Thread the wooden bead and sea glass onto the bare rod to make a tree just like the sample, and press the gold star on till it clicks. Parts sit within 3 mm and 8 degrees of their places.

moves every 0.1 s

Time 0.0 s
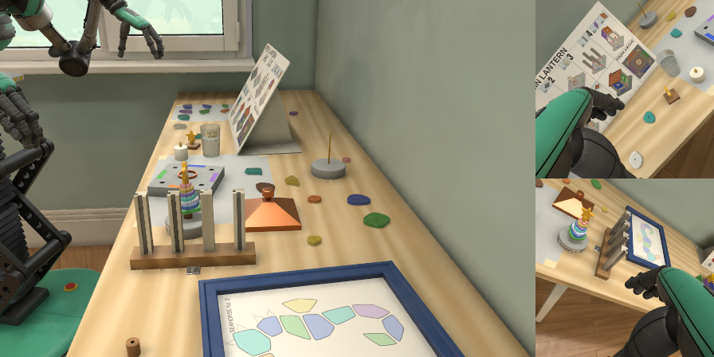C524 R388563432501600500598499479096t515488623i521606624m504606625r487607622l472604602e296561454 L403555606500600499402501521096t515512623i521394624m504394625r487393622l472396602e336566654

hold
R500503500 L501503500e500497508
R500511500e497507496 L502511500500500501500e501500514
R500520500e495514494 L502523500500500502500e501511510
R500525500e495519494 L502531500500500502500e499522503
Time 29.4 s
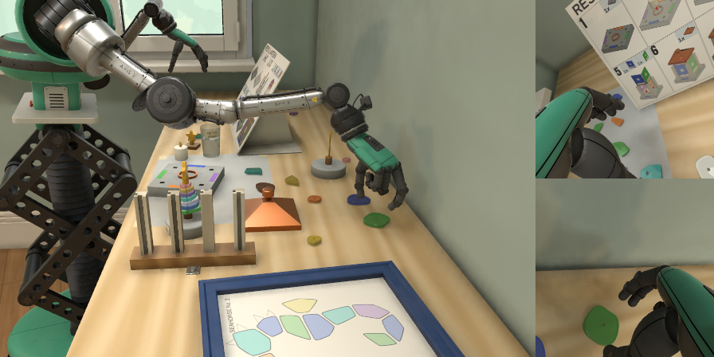C524 R554607460500600500576500436057t515511624i523583625m506583625r490540566l479539559e450562481 L433573648496600498405496468096t515512623i521394624m504394625r487393622l472396602e349578657

R504520498500504500500
R502515500
R500508500
hold
hold
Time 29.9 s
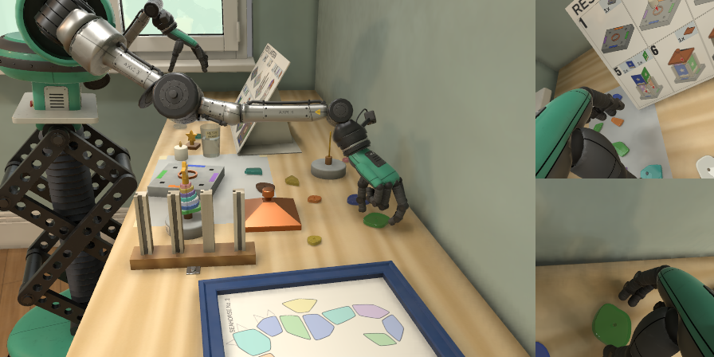C524 R555614460500600500574500433057t515511624i523583625m506583625r490540566l479539559e452561483 L433573648496600498405496468096t515512623i521394624m504394625r487393622l472396602e349578657

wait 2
R500500500
R500502500500501499500
R500504500
R500505500
R500505500
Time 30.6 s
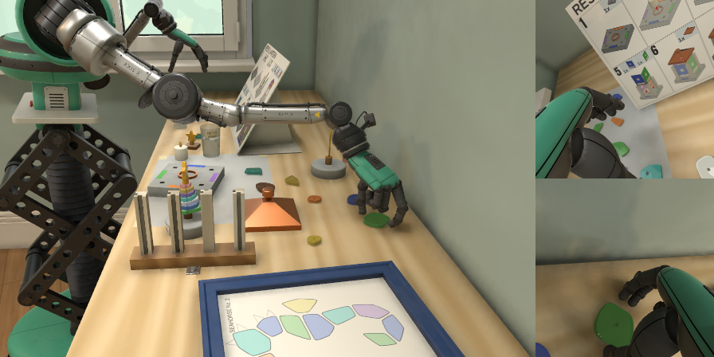C524 R555616460500600500574500432057t515511624i523583625m506583625r490540566l479539559e452561484 L433573648496600498405496468096t515512623i521394624m504394625r487393622l472396602e349578657

R500504501
R500504501
R500504500
R500500500
hold
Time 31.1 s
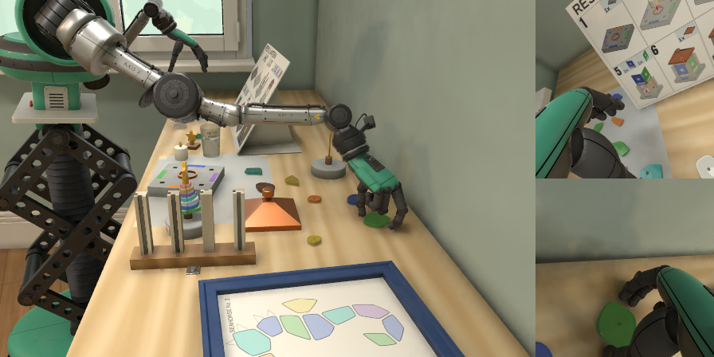C524 R555617460501600500574500432057t515511624i523583625m506583625r490540566l479539559e452561484 L433573648496600498405496468096t515512623i521394624m504394625r487393622l472396602e349578657

R500500500
hold
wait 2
Rt500502500i500499500
Rt500507500i500495500m500495500
Rt500506500
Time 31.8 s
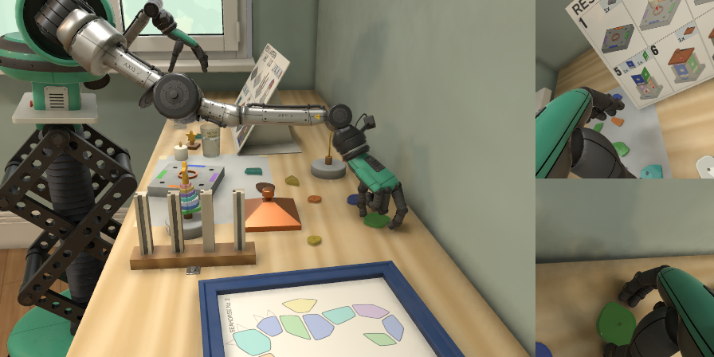C524 R555617460501600500574500432051t515514624i523580625m506581625r490540566l479539559e452561484 L433573648496600498405496468096t515512623i521394624m504394625r487393622l472396602e349578657

Rt500505500i500495500m500495500
Rt500504500i500495500m500495500
Ri500495500m500495500
Rt500501500i501500500m501500500
Rt501506499i500499500m500499500r500501498l500500499
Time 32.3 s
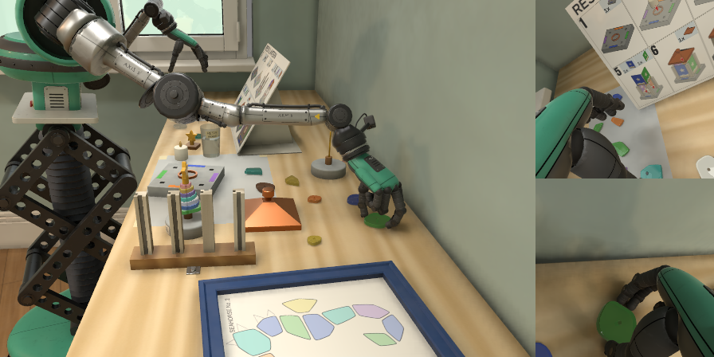C524 R555617460501600500574500432046t515516625i524577625m506577625r490540566l479539559e452561484 L433573648496600498405496468096t515512623i521394624m504394625r487393622l472396602e349578657

Rr500500497l500500497
Rt500507499i499497499m500497499r500500497
Ri500496499m500496499r500500497l501500498
Rr500500497l501501498
hold
hold
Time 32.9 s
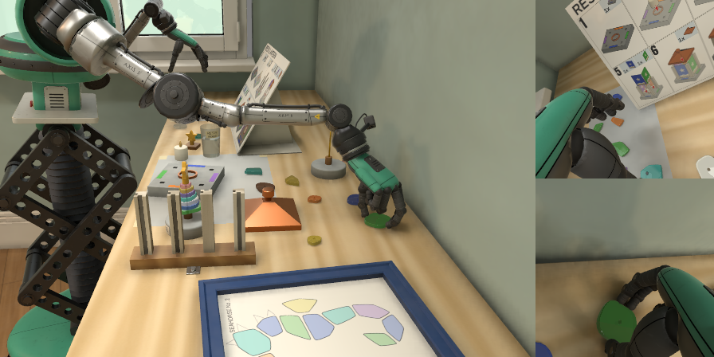C524 R555617460501600500574500432044t515517624i524576625m506577625r490540561l479540555e452561484 L433573648496600498405496468096t515512623i521394624m504394625r487393622l472396602e349578657

R500497500i499497500r500501499l500500499
R500493500
R500485500
R500476500
R499466502499498500500r499501499
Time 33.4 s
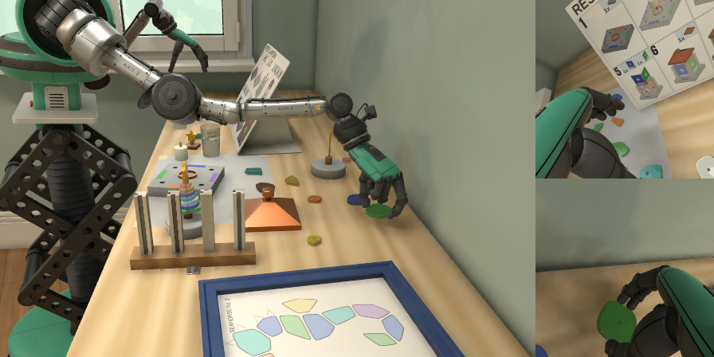C524 R555610460501600500574500432044t515517624i523576625m506577625r490541560l479540554e451561483 L433573648496600498405496468096t515512623i521394624m504394625r487393622l472396602e349578657

R498457505500494500500
R497451510500489501500
R496448514500485501500
R495449518500483500500
R494451520501482500500
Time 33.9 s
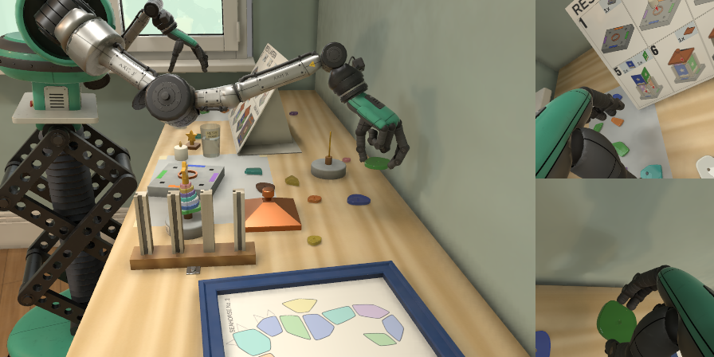C524 R553584467501600499587499451044t515517624i523576625m506577625r490542559l479540554e450560478 L433573648496600498405496468096t515512623i521394624m504394625r487393622l472396602e349578657

R493456524501481501500
R492462529500481501500
R490471536500481501500
R489479542501481501500
R487489547501481501500
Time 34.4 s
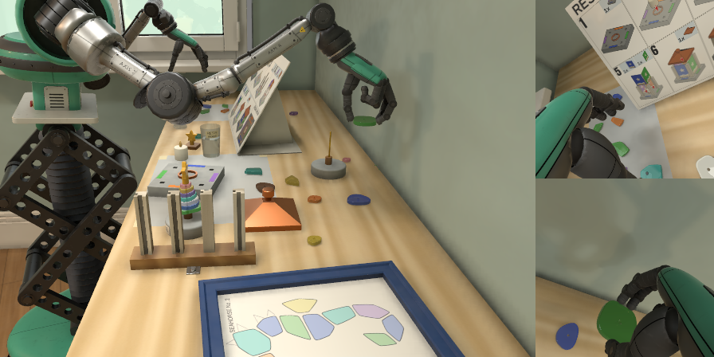C524 R549568485500600499599500483044t515517624i523576625m506577625r490542559l479540554e450559478 L433573648496600498405496468096t515512623i521394624m504394625r487393622l472396602e349578657

R486497551501481500500
R485505552500481500500
R485511550500481501500
R487517546501482501500
R488522541501483501500
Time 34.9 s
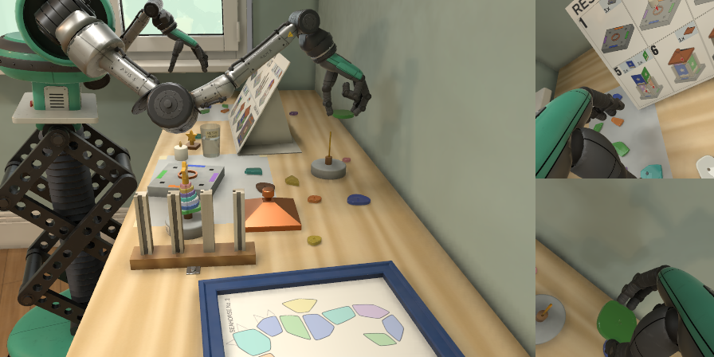C524 R541573510500600499599500516044t515517624i523576625m506577625r490542559l479540554e448566483 L433573648496600498405496468096t515512623i521394624m504394625r487393622l472396602e349578657

R490522533501486500500
R493519522501489500500
R496512513501493500500
R499505505
R500500501500500500500
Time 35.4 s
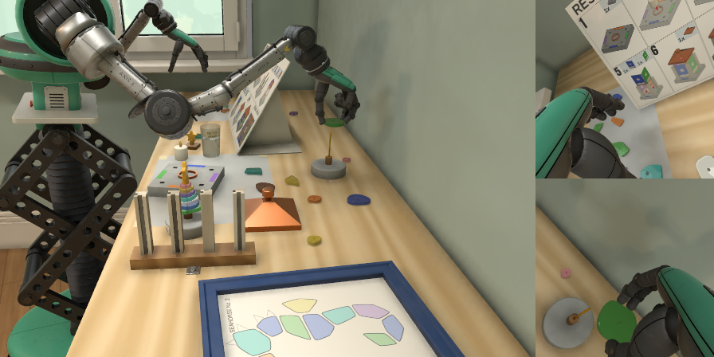C524 R539580519500600500595500530044t515517624i523576625m506577625r490542559l479540554e446570485 L433573648496600498405496468096t515512623i521394624m504394625r487393622l472396602e349578657

hold
hold
hold
R500502508
R500506516
R500509520
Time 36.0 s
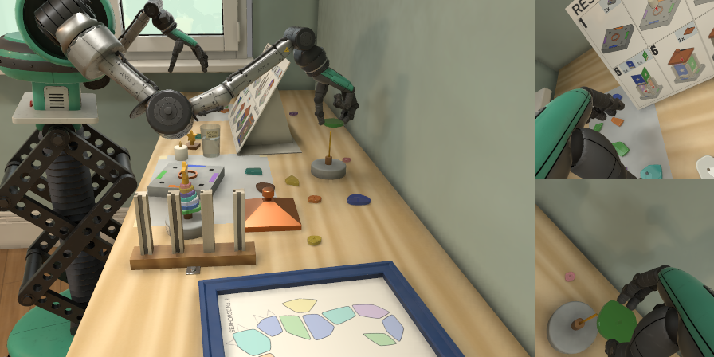C524 R539582523500600500595500530044t515517624i523576625m506577625r490542559l479540554e446570487 L433573648496600498405496468096t515512623i521394624m504394625r487393622l472396602e349578657

R500510519
R500511513
R500510506
R499506502
hold
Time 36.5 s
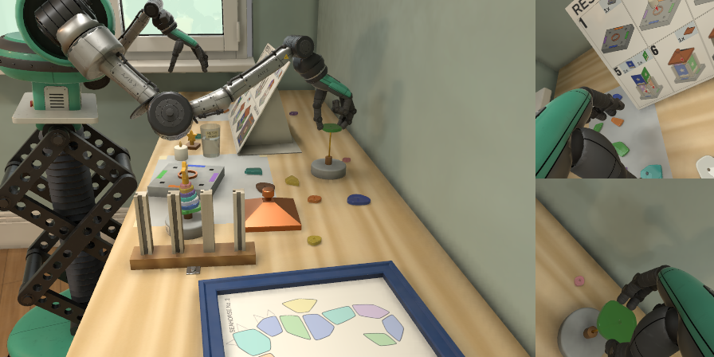C524 R539587528500600500595500530044t515517624i523576625m506577625r490542559l479540554e445572490 L433573648496600498405496468096t515512623i521394624m504394625r487393622l472396602e349578657

hold
hold
R500501500501500500500
R500503500
R500505500
R500505500
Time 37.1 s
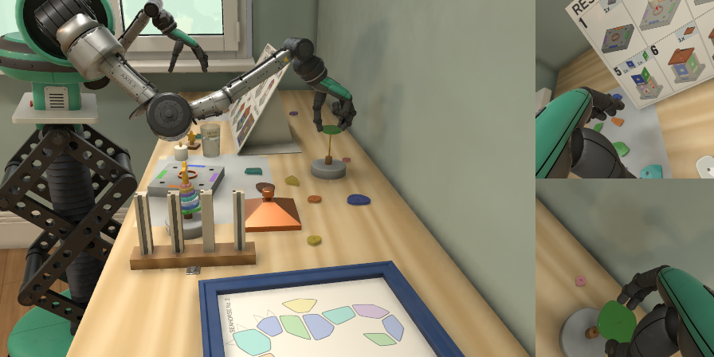C524 R539588528500600501595500530044t515517624i523576625m506577625r490542559l479540554e445572490 L433573648496600498405496468096t515512623i521394624m504394625r487393622l472396602e349578657

R499505500
R499505500
R500505500t501506500i500497500
R500505500
R500505500
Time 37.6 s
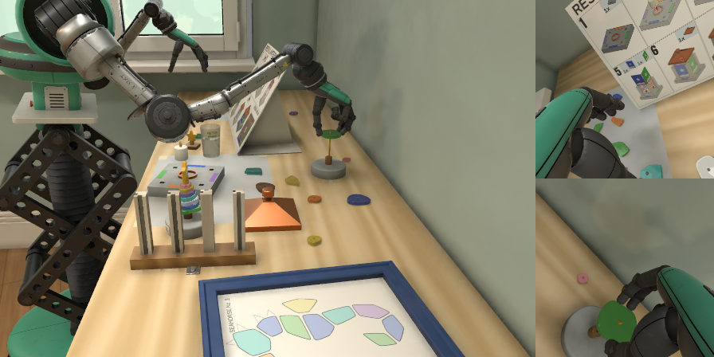C524 R539591528500600500595500530044t515517625i524576625m506577625r490542559l479540554e444573490 L433573648496600498405496468096t515512623i521394624m504394625r487393622l472396602e349578657

R500505500
R500505500
R500505500
R499505500
R499505500
